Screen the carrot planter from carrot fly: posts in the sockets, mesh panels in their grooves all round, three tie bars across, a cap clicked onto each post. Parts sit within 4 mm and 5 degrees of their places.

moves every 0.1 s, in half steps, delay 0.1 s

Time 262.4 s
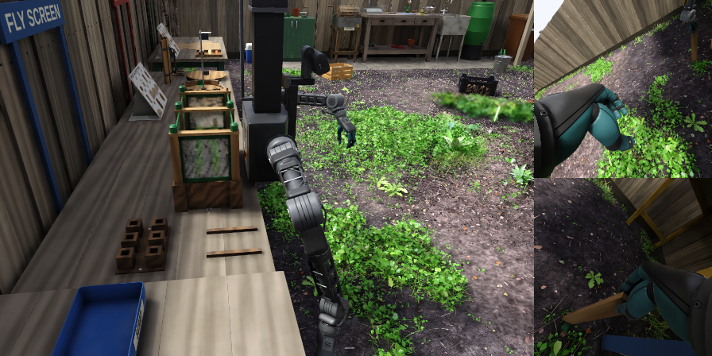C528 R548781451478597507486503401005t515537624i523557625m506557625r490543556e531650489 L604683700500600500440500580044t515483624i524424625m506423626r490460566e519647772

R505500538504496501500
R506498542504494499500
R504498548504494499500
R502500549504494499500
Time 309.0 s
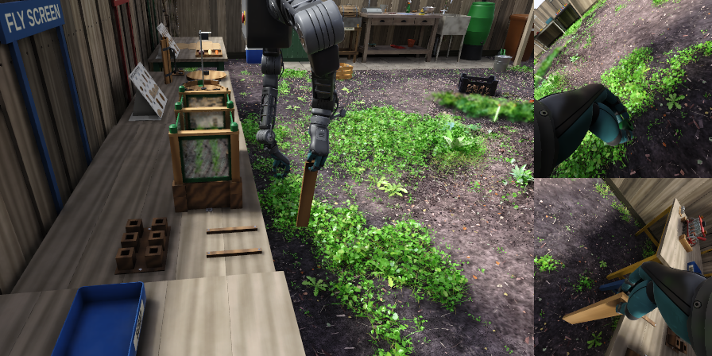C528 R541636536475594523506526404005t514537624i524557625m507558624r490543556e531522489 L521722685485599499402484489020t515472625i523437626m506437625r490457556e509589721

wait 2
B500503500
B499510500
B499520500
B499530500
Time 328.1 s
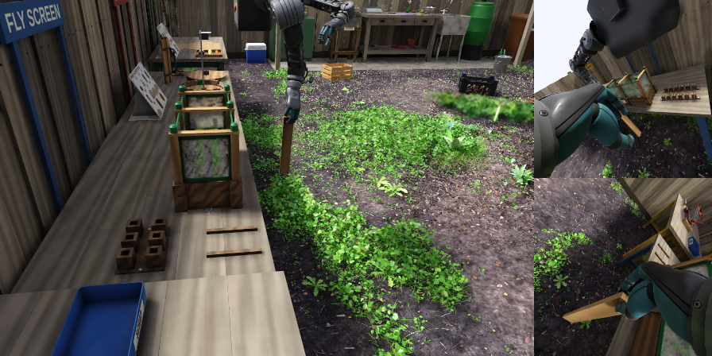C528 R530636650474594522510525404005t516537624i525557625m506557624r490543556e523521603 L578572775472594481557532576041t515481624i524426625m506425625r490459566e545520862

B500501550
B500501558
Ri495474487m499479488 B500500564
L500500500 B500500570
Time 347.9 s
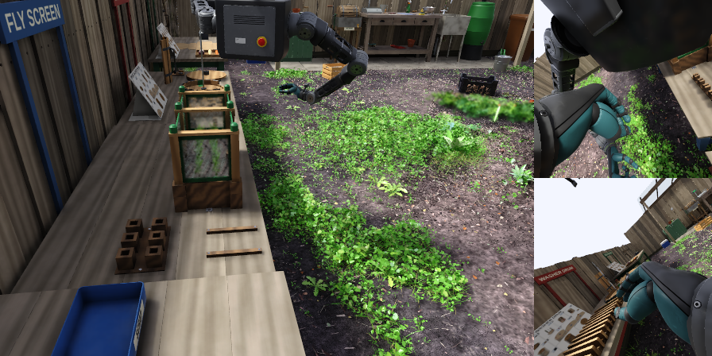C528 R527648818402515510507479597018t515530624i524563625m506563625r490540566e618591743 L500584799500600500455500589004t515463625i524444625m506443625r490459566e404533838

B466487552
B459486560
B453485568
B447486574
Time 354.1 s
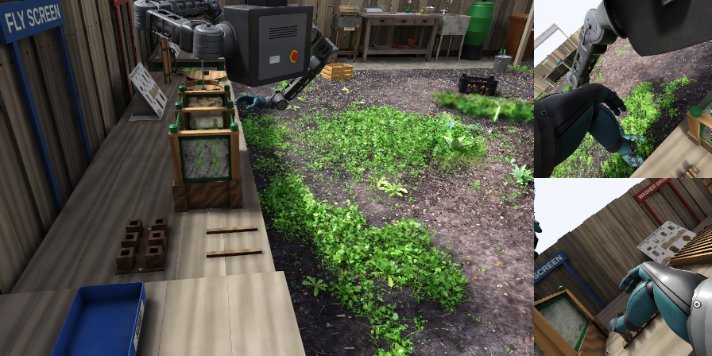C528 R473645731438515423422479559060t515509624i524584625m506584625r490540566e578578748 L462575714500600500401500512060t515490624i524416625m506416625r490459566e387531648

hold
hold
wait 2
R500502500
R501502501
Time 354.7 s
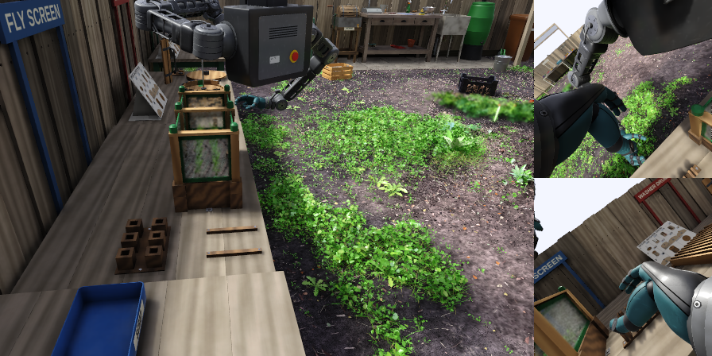C528 R473645731438515423422479559060t515509624i524584625m506584625r490540566e578579748 L462575714500600500401500511060t515490624i524416625m506416625r490459566e387531648

hold
hold
hold
hold
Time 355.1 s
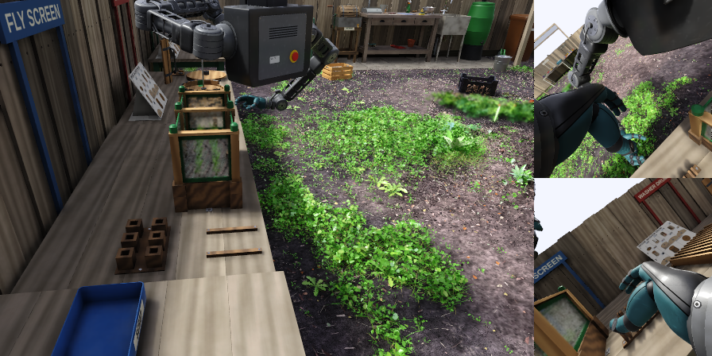C528 R473645731438515423422479559060t515509624i524584625m506584625r490540566e578579748 L462575714500600500401500511060t515490624i524416625m506416625r490459566e387531648

hold
hold
hold
hold
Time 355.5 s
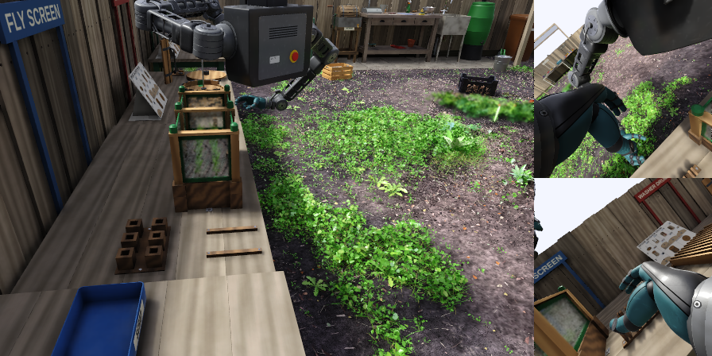C528 R473645731438515423422479559060t515509624i524584625m506584625r490540566e578579748 L462575714500600500401500511060t515490624i524416625m506416625r490459566e387531648

done
